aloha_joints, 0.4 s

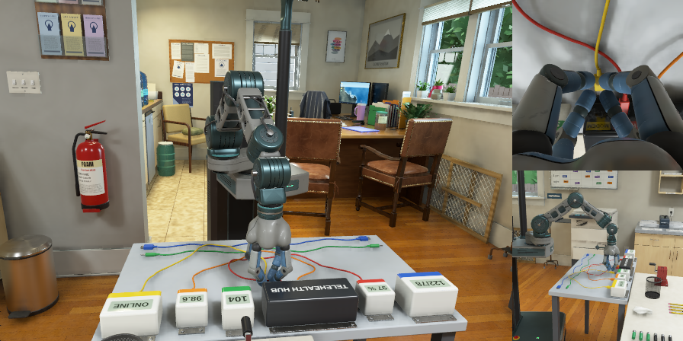R joints 64 -60 47 87 1 44 -33, 587 -179 41, 3 -1 -100, 87 49 2, 15, tips 0 -18 157, 16 0 156, 0 17 156, -17 0 156. Torso joints 574. Base. Camera 1267 -503 509, -89 37 -26, 38 92 3
[1.114, -1.056, 0.828, 1.515, 0.012, 0.772, -0.575, 0.10, 0.000, -0.018, 0.157, 0.016, 0.000, 0.156, 0.000, 0.017, 0.156, -0.017, 0.000, 0.156, 0.574, 0.000, 0.000, 0.000]

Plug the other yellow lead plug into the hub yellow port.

[1.127, -1.070, 0.822, 1.527, 0.022, 0.722, -0.578, 0.08, 0.000, -0.017, 0.157, 0.015, 0.000, 0.156, 0.000, 0.016, 0.157, -0.015, 0.000, 0.157, 0.574, 0.000, 0.000, 0.000]
